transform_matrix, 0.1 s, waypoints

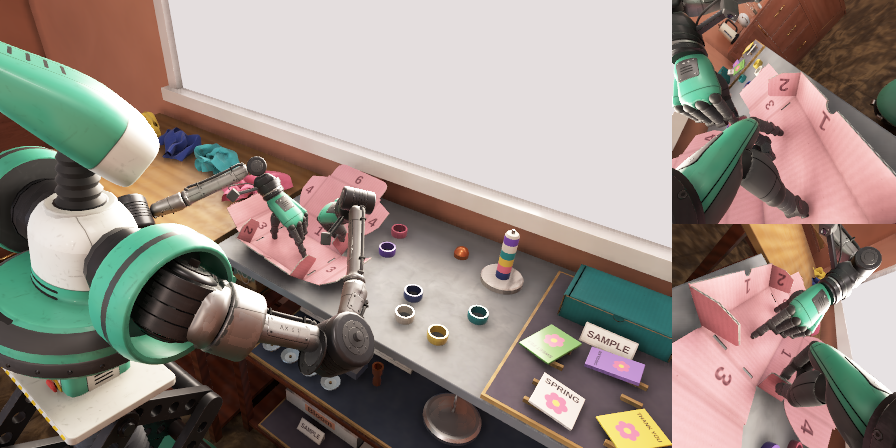R 599 -92 862, 42 -1 -91, 4 100 0, 0, tips 14 43 124, 17 55 126, 6 43 68, -10 40 61, -21 40 54. L 544 32 813, 8 -2 -100, 5 100 -2, 73, tips 15 14 122, 20 -104 125, 7 -44 74, -10 -41 66, -22 -39 59. Base. Camera -201 -716 1590, 65 52 -56, 63 -78 0
right matrix: -0.907 0.036 0.421 0.599 0.034 0.999 -0.013 -0.092 -0.421 0.002 -0.907 0.862; gripper: 0.000; thumb: 0.014 0.043 0.124; index: 0.017 0.055 0.126; middle: 0.006 0.043 0.068; ring: -0.010 0.040 0.061; little: -0.021 0.040 0.054
left matrix: -0.996 0.050 0.079 0.544 0.049 0.999 -0.020 0.032 -0.080 -0.016 -0.997 0.813; gripper: 0.073; thumb: 0.015 0.014 0.122; index: 0.020 -0.104 0.125; middle: 0.007 -0.044 0.074; ring: -0.010 -0.041 0.066; little: -0.022 -0.039 0.059
base: 0.000 0.000 0.000

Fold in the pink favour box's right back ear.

right matrix: -0.894 0.032 0.446 0.571 0.030 0.999 -0.013 -0.088 -0.446 0.002 -0.895 0.847; thumb: 0.018 0.070 0.110; index: 0.021 0.028 0.112; middle: 0.006 0.043 0.065; ring: -0.010 0.041 0.058; little: -0.021 0.040 0.053
left matrix: -0.997 0.036 0.071 0.546 0.035 0.999 -0.018 0.035 -0.072 -0.015 -0.997 0.798; gripper: 0.057; thumb: 0.015 0.007 0.123; index: 0.015 -0.092 0.127; middle: 0.007 -0.044 0.073; little: -0.021 -0.039 0.058
base: 0.001 0.001 0.001
